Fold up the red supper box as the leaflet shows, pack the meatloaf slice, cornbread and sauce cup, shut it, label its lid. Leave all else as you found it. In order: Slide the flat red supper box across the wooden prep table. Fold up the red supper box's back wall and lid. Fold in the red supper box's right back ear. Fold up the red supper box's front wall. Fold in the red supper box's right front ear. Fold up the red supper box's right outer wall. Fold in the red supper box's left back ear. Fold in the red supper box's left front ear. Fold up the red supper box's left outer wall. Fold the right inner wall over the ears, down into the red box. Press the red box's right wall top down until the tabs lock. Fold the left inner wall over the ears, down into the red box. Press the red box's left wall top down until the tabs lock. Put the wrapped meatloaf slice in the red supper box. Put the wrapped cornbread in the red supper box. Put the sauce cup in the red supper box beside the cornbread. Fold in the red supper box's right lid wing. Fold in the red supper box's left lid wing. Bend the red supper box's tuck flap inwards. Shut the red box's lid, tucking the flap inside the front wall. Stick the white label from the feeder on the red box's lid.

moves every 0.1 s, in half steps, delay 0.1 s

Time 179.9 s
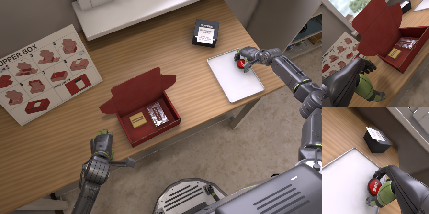C568 R604773419500600500458500591057t515508625i524581626m506579626r490541566l478539559e635698331 L455743307499600507512507401073t515497624i521410625m504409625r488409622l473409609e434708208

Rt500503500i500495500m500494500
Ri500495500m500494500
Rt500504500i500494500m500494500
Rt500499500i500494500m500500499
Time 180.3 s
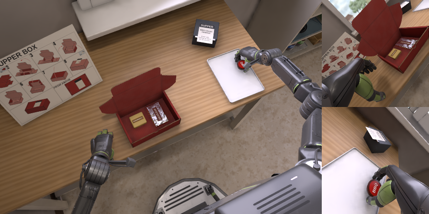C568 R604773419500600500458500591050t516510625i524575626m506574626r490541566l478539559e635698331 L455743307499600507512507401073t515497624i521410625m504409625r488409622l473409609e434708208

Ri500494499m500501499
Ri500494499
Ri500499500
Rt500506500i499499500m500497500
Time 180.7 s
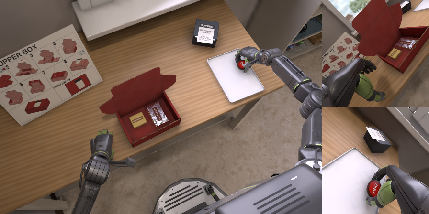C568 R604773419500600500458500591050t515508625i524570625m506575625r490541566l478539559e635698331 L455743307499600507512507401073t515497624i521410625m504409625r488409622l473409609e434708208

Rt500511499i499497499m500495499r500500497l501500497
hold
Rt500509499i500494499m500495499
Rm500494499r500500497l501500498
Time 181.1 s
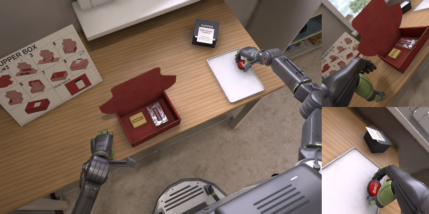C568 R604773419500600500458500591046t515511624i524570625m506573625r490540563l479539557e635698331 L455743307499600507512507401073t515497624i521410625m504409625r488409622l473409609e434708208

Rl500500498
Rt501509500r500500497l500500498
Rr500500497l500500498
R501486498
R501464498r500501497l500501498e519476502
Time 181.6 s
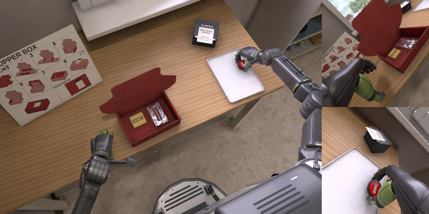C568 R604772419500600500458500591046t516510624i524570625m506572625r491540559l479539554e636698331 L455743307499600507512507401073t515497624i521410625m504409625r488409622l473409609e434708208

R493444490500492500500
R477434474500480500500
R466430460500470500500r499501499l500501499
R462434454500464500500
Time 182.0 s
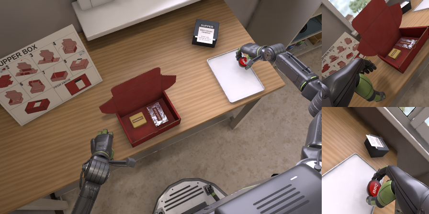C568 R601760416500600500449500586046t516510625i524570625m506572625r491541557l479540552e644691329 L455743307499600507512507401073t515497624i521410625m504409625r488409622l473409609e434709208

R454450452500462500500
R442474449499462502500r500501499l500501499
R436492448499464502500
R433496449499464502500
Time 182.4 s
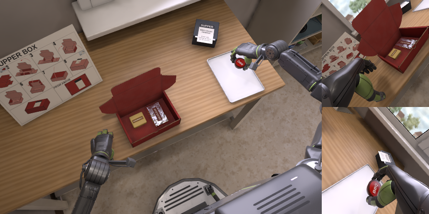C568 R590752405500600500427500569046t516510625i524570625m506572625r490542556l478542551e647689327 L455743307499600507512507401073t515497624i521410625m504409625r488409622l473409609e434709208

R433496449500464500500e490502507
R434496447498464499500e487500509
R434494447497462501500e484504510
R436496448499462502500e482508509
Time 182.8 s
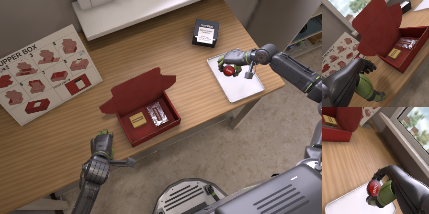C568 R575751394500600500411500546046t516510625i524570625m506572625r490543556l478542551e644690329 L455743307499600507512507401073t515497624i521410625m504409625r488409622l473409609e434709208

R436496448500464500500
R434494447500464500500
R434494447500464500500
R436496448500464500500
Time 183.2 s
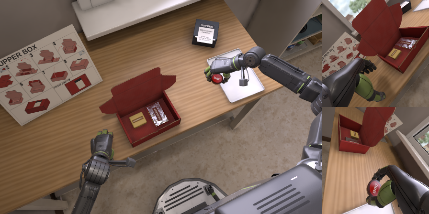C568 R560750382500600500402500519046t516510625i524570625m506572625r490543556l478542551e639692331 L455743307499600507512507401073t515497624i521410625m504409625r488409622l473409609e434708208

R434496447500464500500
R430496446499464502500
R426498441499466502500e454508518
R421500437500466500500e447506519
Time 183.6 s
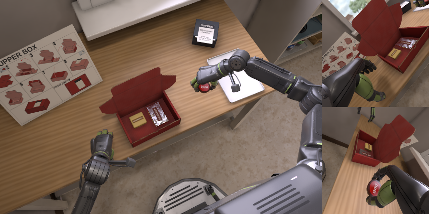C568 R543750369500600500401500489046t516510625i524570625m506572625r490543556l478542551e630694335 L455743307499600507512507401073t515497624i521410625m504409625r488409622l473409609e434709208

R418500433500466500500e439512518
R418502433500466500500e433514515
R417504433500468500500e430512514
R414502438500476500500
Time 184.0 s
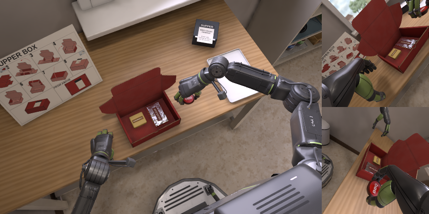C568 R527750356500600500406500466046t516510625i524570625m506572625r490543556l478542551e615697339 L455743307499600507512507401073t515497624i521410625m504409625r488409622l473409609e434709208

R412504442500486500500
R411506445
R410508447
R409506449
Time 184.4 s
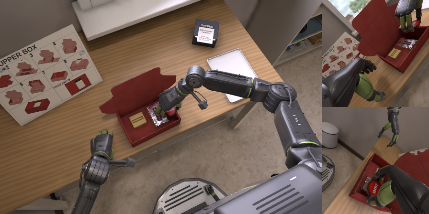C568 R508751344500600500409500458046t516510625i524570625m506572625r490543556l478542551e598700339 L455743307499600507512507401073t515497624i521410625m504409625r488409622l473409609e434709208

R409506449e418502491
R410506447e418498486
R431504459
R468502479
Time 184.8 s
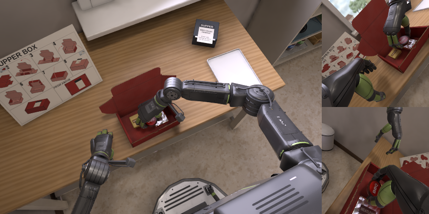C568 R486753332501600500409501458046t516510625i524570625m506572625r490543556l478542551e581700336 L455743307499600507513507401073t515497624i521410625m504409625r488409622l473409609e434708208

hold
hold
hold
hold
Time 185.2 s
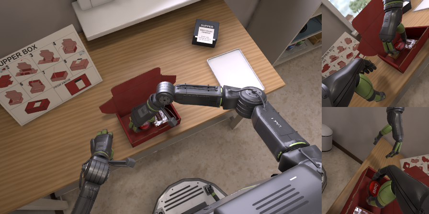C568 R486753332500600500409500458046t516510625i524570625m506572625r490543556l478542551e580700336 L455743307499600507512507401073t515497624i521410625m504409625r488409622l473409609e434709208

R499538493500498500500
R495574487500496500500
R495578487
R499560493
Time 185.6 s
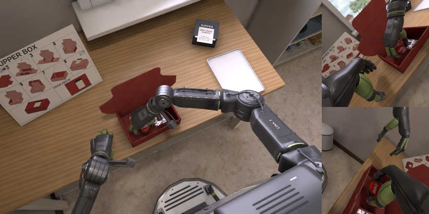C568 R484763330500600500410500457046t516510625i524570625m506572625r490543556l478542551e578706332 L455743307499600507513507401073t515497624i521410625m504409625r488409622l473409609e434709208

R502544496
R503532499
R500518504
R497508507
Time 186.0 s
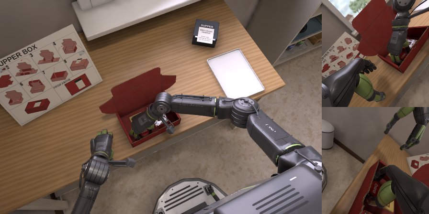C568 R484773330500600500410500457046t516510625i524570625m506572625r490543556l478542551e576710329 L455743307499600507512507401073t515497624i521410625m504409625r488409622l473409609e434709208

R497500507
hold
hold
hold
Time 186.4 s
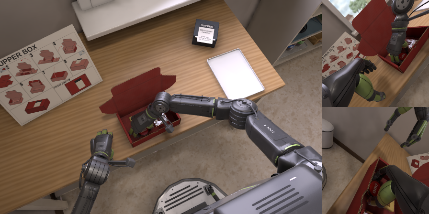C568 R484773331500600500410500457046t516510625i524570625m506572625r490543556l478542551e575709329 L455743307499600507512507401073t515497624i521410625m504409625r488409622l473409609e434709208

R503500499500498500500t500505500i500498500m500497499
Rt500499500i500500501m500499500
Rt500498500i500502500m500502500
Rt500496500i500504500m500504500
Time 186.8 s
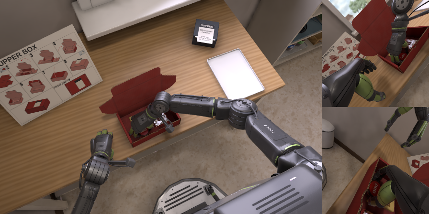C568 R484773331500600500410500456049t516508625i524570626m506573626r490543556l478542551e575709329 L455743307499600507512507401073t515497624i521410625m504409625r488409622l473409609e434709208

Rt500491500i500517499m500515500r500499502l500499501
Rt500492500i500515500r500497503l501498505
Rt500499500m500510500r500498506l500499503
R501498498t500505500m500505499r500499504l501498506
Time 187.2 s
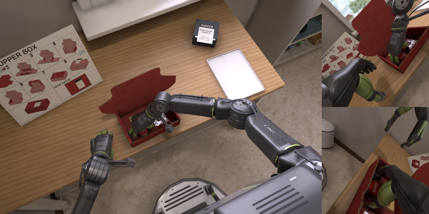C568 R484773331500600500410500456070t516501625i524585626m506586626r490540558l478540554e575709329 L455743307499600507512507401073t515497624i521410625m504409625r488409622l473409609e434709208

hold
Ri499500500r500500502
Rt499502500r500500502l500500502
Rr500500502
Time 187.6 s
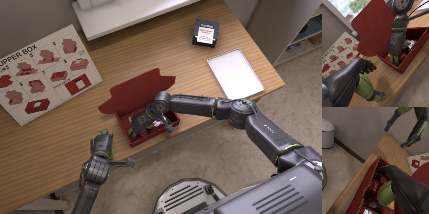C568 R484773331500600500410500456066t515507625i523586626m506588625r490540563l478539559e575709329 L455743307499600507512507401073t515497624i521410625m504409625r488409622l473409609e434709208

Rm499500500r500500502
R501488498m500500501r500500502 Lt500488500i500513500m500512500r500511500l500512501
R501466498r500500502
R504442502e511470523 Lt500489500i500512500m500512500r500511499l500511500
R510424507m500499500e517460530 Lt500490500m500510500r500511499l500507499
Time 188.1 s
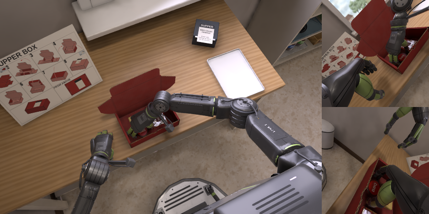C568 R483768331500600500410500456066t515507625i523586626m506588626r490540565l478539559e576706332 L455743307499600507512507401052t515487625i521421625m504420625r488418622l473420610e434709208

R524422515500502500500 Lt500492500i500505500m500505500r500505500l500503500
R543434527 Lt500498500i500505500m500505500r500505500l500503500
R564452538500504500500 Li500501500m499500500r500502500
R579470548500506500500 Lt500495499i500503500m500503500
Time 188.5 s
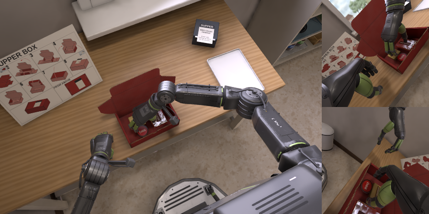C568 R490752336500600500410500457065t515507625i523586626m506587626r490540566l478539559e586700338 L455743307499600507512507401038t515480625i521427625m504427625r488426622l473425609e434709208

R588484552 L515500507500498500500t500497500i500501500m500501500
R590486553498504499500 L537500520500494500500t500494499i500504500m500502500
R591484551497508501500e581484507 L554500527500492500500t500501500i500499500m500499500
R591484551496514500500 L557500529502492501500i500499500
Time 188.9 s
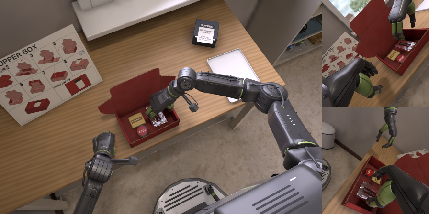C568 R509748347500600500408500461065t515507625i523586626m506587626r490540566l478539559e604697340 L460743310499600507515507401033t515477624i521429625m504429625r488427621l473426609e437714215

R590484553495520497500 L558504527502490501500m500499500
R587484549491528496500 L557508524502488501500
R588482548490532498500 L558510523504488502500
R590484548488534497500 L559510521504486502500
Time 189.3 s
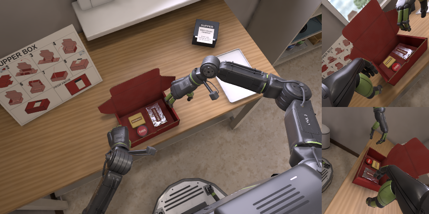C568 R528745359501600495402499478065t515507625i523586626m506587626r490540566l478539559e621694338 L472744316498600508523508403036t515478624i521428625m504427625r488427621l473426609e445724226

R567488536490526498500 L559512521502486501500
R530494516496512498500 L558512523502486501500
R505498503 L543508516504490502500
L522504506
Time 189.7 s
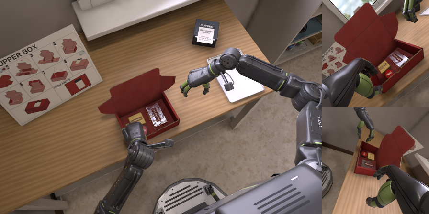C568 R540743365501599489400500493065t515507625i523586626m506587626r490540566l478539559e627693337 L485747321497600509533510406036t515478624i521428625m504427625r488427621l473426609e455731235

hold
hold
hold
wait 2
Rt500498500i500503500m500501500r500500501
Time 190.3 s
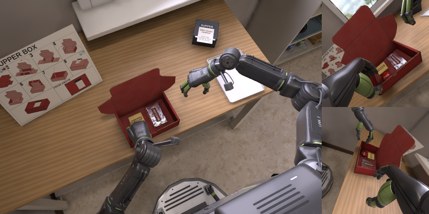C568 R540743365501599490400500493065t515507625i523586626m506587626r490540566l478539559e627693337 L486747322496599510534511407036t515478624i521428625m504427625r488427621l473426609e456731235

Rt500492500i499509500m500506500r500499514l501498505
Rt500486500i498514500m499513500r498511539l501500526
Rt500484499i498513500m498516500r497539553l497524546
Rt500488498m498513499r496564541l492560539
Ri499505498r499550518l492563517
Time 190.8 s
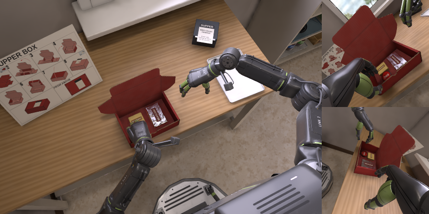C568 R540743365501599490400500493095t515492624i522602625m505601626r488560615l478547597e627693337 L486747322496599510534511407036t515478624i521428625m504427625r488427621l473426609e456731235

Rl496539499
Rm500501500r501513498l500514495
Rl501504498
Rl500504498e499510497
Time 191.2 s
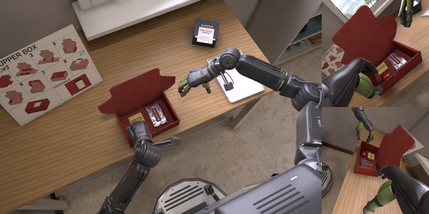C568 R540743365501599490400500493096t515488623i521602625m504606625r487603623l472601604e627693337 L486747322496599510534511407036t515478624i521428625m504427625r488427621l473426609e456731235

Re495526491
Re492536488
Re489538486
Re487540485
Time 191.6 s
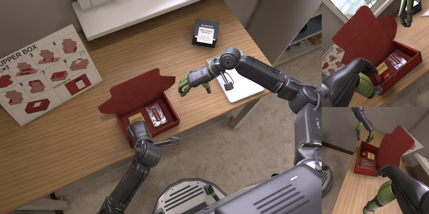C568 R540742365501599490400500493096t515487623i521602625m504606625r488607622l472604602e625700334 L486747322496599510534511407036t515478624i521428625m504427625r488427621l473426609e456731235

R502500496e484540486
Re484538486
R499500497500500500500
hold
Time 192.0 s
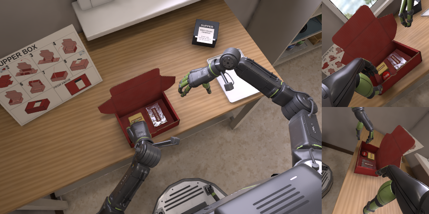C568 R540742365501599490400500493096t515487623i521602625m504606625r488607622l472605602e623707332 L486747322496599510534511407036t515478624i521428625m504427625r488427621l473426609e456731235

R501500498
hold
hold
R499498506491512505500t500506501i500497500m500494500r500494500l500496502 L528518515504500502500
R497498516484524510500t500512502i500491500m500488500r500488500l501491505 L550538530506500501500
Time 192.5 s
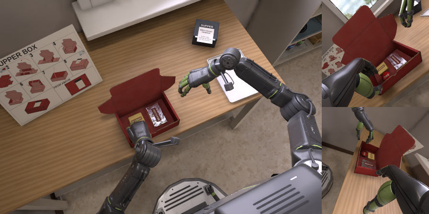C568 R539742366498599485400497499095t515491624i520598626m504603625r488603622l472602603e623707332 L490750324496599512534512407036t515478624i521428625m504427625r488427621l473426609e458732236

R497500521481528513500t500514501m500488500 L541548521
R498498519481528513500t500506500i501495498m500495500r500490499 L515550505502502501500e510506489
R497496516482528514500t500503500i501500499m500495500r500496500 L501550498e500502480
R496498518482528514500t500502500m500498500r500497500l500497501 L499546497e502504481
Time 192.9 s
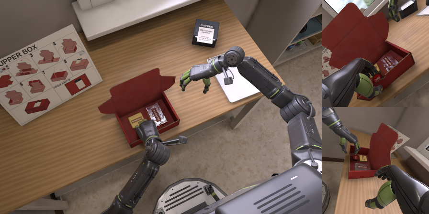C568 R538742370485596474402490518078t515500624i521592625m504594625r488592621l473596607e623709330 L493759327495599513533513407036t515478624i521428625m504427625r488427621l473426609e462735235

R498500519481528513500t500508500i500497500m500496500 L500530496
R499500517481528513500t500502500i500498500m499500500
R497498516483528512500t500506500i500495500m500498500
R497498516482528511500t500498500i500501500m500499500l500498501
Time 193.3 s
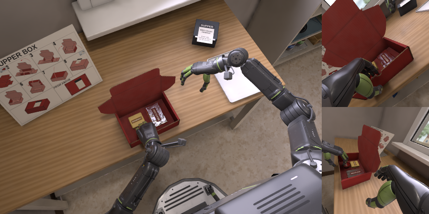C568 R537741374470589466410485540071t515505624i521590625m504591625r488592622l473593608e624712328 L493763326495599513533514407036t515478624i521428625m504427625r488427621l473426609e462735234

R497500516481528513500t500498500i500501500
R499500517482528514500l500499501
R499500517483528512500l500501500
R497500516482528511500
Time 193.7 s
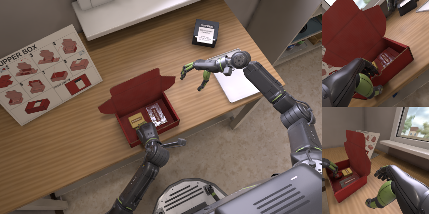C568 R536741378453580462422484561072t515503624i521591625m504590625r488592622l472591608e625714325 L493763326496599513533514407036t515478624i521428625m504427625r488427621l473426609e462735234

R497500516481528513500
R498500514481528513500
R498500514482528514500
R496500514482528514500
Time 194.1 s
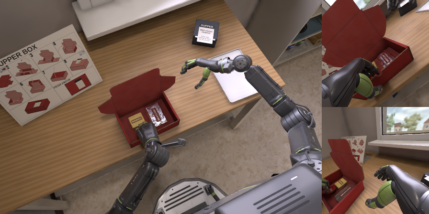C568 R535741382438569463439487578072t515503624i521591625m504590625r488592622l472593608e626717323 L493763326496599513533514407036t515478624i521428625m504427625r488427621l473426609e462735234

R496498514482528511500
R496500514482528511500
R497500516482528514500
R495502515482526514500
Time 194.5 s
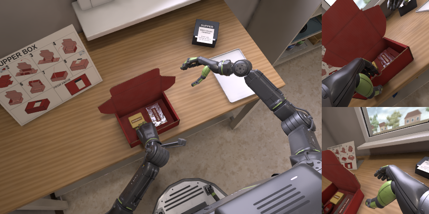C568 R533740386424557468458494590072t515503624i521591625m504590625r488592622l472593608e627720320 L493763326496599513533514407036t515478624i521428625m504427625r488427621l473426609e462735234

R480504524484520510500
R462510533490514507500
R441518545495504502500
R432524548498498499500
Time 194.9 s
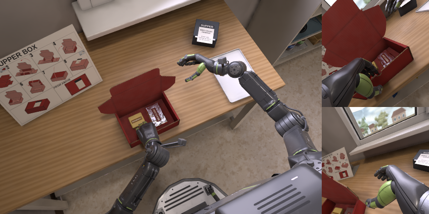C568 R525742394418550472467500595072t515503624i521591625m504590625r488592622l472593608e617721323 L493763326495599513533514407036t515478624i521428625m504427625r488427621l473426609e462735234

R453514531500498500500
R483506508
R503500499503500499500
hold
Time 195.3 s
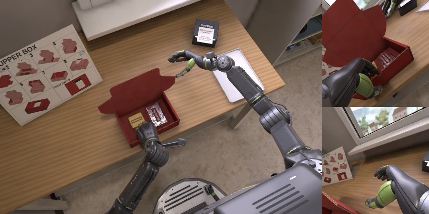C568 R519744398418550471466500594072t515503624i521591625m504590625r488592622l472593608e608720326 L493763326496599513533514407036t515478624i521428625m504427625r488427621l473426609e462735234

hold
hold
hold
R499498497
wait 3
Lt500495500i500505500m500505500r500505500l500504500
hold
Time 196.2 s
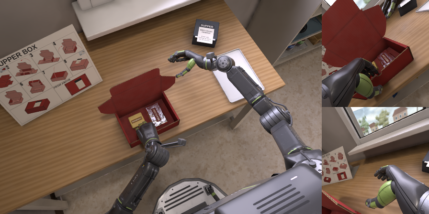C568 R519744398419550471466500594072t515503624i521591625m504590625r488592622l472593608e608720326 L493763326496599513533514407036t515478624i521428625m504428625r488427621l473426609e462735234

Li500505500l500505500
Lt500496500i500505500m500505500r500505500l500505500
Li500505500m500505500l500505500
Lt500497500i500505500m500505500r500505500l500505500
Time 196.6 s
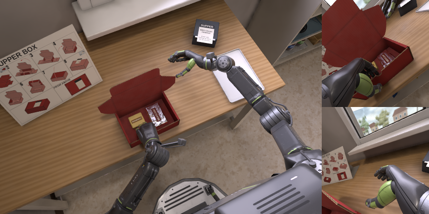C568 R519744398419550471466500594072t515503624i521591625m504590625r488592622l472593608e608720326 L493763326496599513533514407023t515473624i521435625m504434625r488434621l472432609e462735234

Lt500496500i500505500m500505500r500505500l500505500
Li500505500m500505500r500505500l500505500
Lt499496500i500505500m500505500r500505500l500505500
Lt499496500i500505500m500505500r500505500l500506500
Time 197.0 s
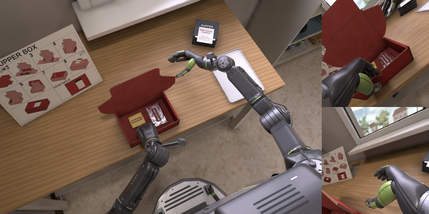C568 R519744398419550471466500594072t515503624i521591625m504590625r488592622l472593608e608720326 L493763326496599513533514407013t516469624i521441626m504440625r488440621l472438609e462735234

Lt500496500i500505500m500505500r500505500l500506500
Lt500496500i500506500m500505500r500505500l500506500
Lt500496500i500505500m500505500r500505500
Lt500496500m500504500r500504500
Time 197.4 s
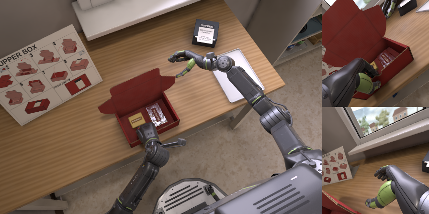C568 R519744398419550471466500594072t515503624i521591625m504590625r488592622l472593608e608720326 L493763326496599513533514407003t515464624i521446626m504446625r488446622l472445609e462735234

Lt500495500i500501499
L501500498t501488496i499509496m500502498r500505500l500505500
Lt503476489i499516493m500506496
Lt504467482i498521490m501509494
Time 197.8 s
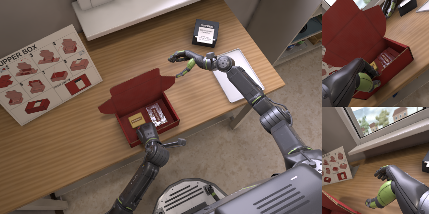C568 R519744398419550471466500594072t515503624i521591625m504590625r488592622l472593608e608720326 L493763326496599513533513407000t515462625i521447626m504449625r488450622l472449610e462735234

Lm501508495r501505497
Li495521490m501508496r501506497
Lt503469484i496522490
L500496500
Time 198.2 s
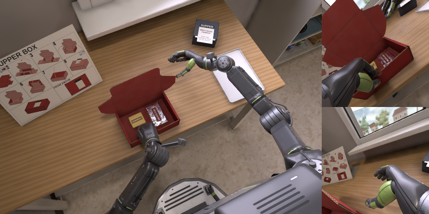C568 R519744398419550471466500594072t515503624i521591625m504590625r488592622l472593608e608720326 L493763326496599513533513407000t516460624i521448626m505449624r487451622l472451610e462735234

hold
hold
hold
L501510498
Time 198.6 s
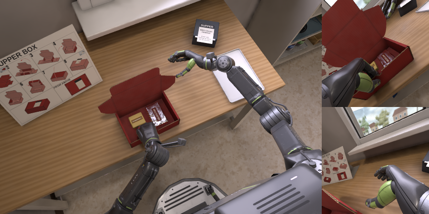C568 R519744398419550471466500594072t515503624i521591625m504590625r488592622l472593608e608720326 L493763327496599513533514407000t516461624i522448626m505450624r487452622l472451609e462735234

L501520498
L500520496
hold
hold
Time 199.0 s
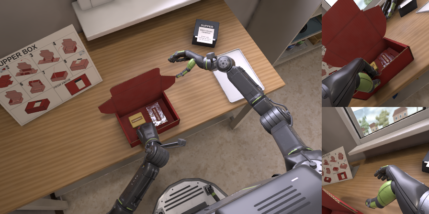C568 R519744398419550471466500594072t515503624i521591625m504590625r488592622l472593608e608720326 L493763327496599514533515407000t516461624i522448626m505450624r487452622l472451609e462736233

R469502490
R442502482
R457500478500508500500
R489502475498520499500 Lt502469484m500507497r502506497
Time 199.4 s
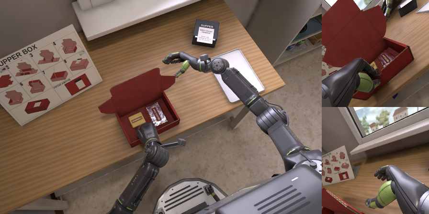C568 R511744395418550473468500595072t515503624i521591625m504590625r488592622l472593608e605721325 L493763327496599514533515407000t516461624i522448626m505450624r487452622l472451609e462736234

R514504469498530499500
R522502466500534500500
R524500467502534501500
R522500471500536500500
